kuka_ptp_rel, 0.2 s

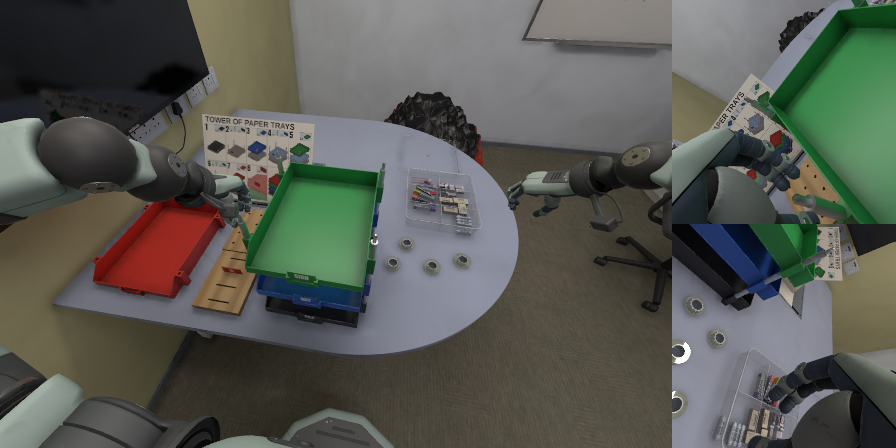R joints 141 22 -11 79 -29 -35 -67, 604 -319 305, 22 -18 -96, 52 85 -4, 31, tips 13 17 104, 20 61 105, 5 61 105, -9 34 55. L joints 160 58 45 129 66 -2 -25, 444 270 336, 2 0 -100, -100 1 -2, 28, tips 12 -18 104, 20 -59 106, 5 -59 105, -8 -34 51. Torso joints 725. Base. Camera 132 15 706, 65 12 -75, 19 -98 0

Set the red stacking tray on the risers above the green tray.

R: PTP_REL {A1 -0.07, A2 -2.70, A3 -0.01, A4 1.78, A5 2.13, A6 6.13, A7 0.21}
R: GRIP(31.1)
L: PTP_REL {A1 -0.94, A2 -5.95, A3 2.17, A4 -4.00, A5 -1.87, A6 -2.43, A7 -2.45}
L: GRIP(30.9)
L: SET_thumb({thumb_x 0.0, thumb_y -1.0, thumb_z 0.1})
L: SET_ring({ring_x 0.0, ring_y -0.3, ring_z 1.9})
